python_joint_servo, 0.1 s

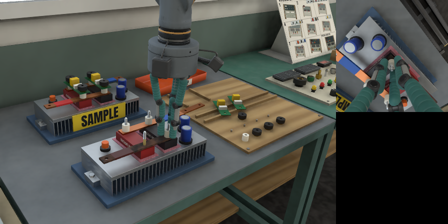R joints 23 40 38 106 -10 42 -74, 379 -384 103, 0 1 -100, 0 100 1, 16. Torso joints 803. Camera 829 139 494, -58 -68 -45, -78 63 6
arm.servo_j([0.393, 0.691, 0.657, 1.855, -0.179, 0.738, -1.284])
arm.gripper.move(0.016)
torso.move(0.803)

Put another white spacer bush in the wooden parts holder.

arm.servo_j([0.396, 0.687, 0.642, 1.854, -0.184, 0.756, -1.288])
arm.gripper.move(0.012)
